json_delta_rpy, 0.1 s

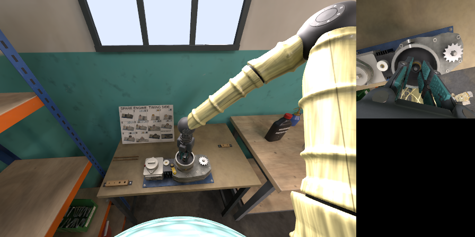R 549 -78 976, 0 0 -100, -51 -86 0, 24. Camera 137 -7 1574, 79 -6 -61, -7 -100 0

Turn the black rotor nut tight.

{"arm": {"position": {"x": 0.1, "y": 0.6, "z": 0.0}, "rotation": {"roll": 0.0, "pitch": -0.6, "yaw": 11.8}}}
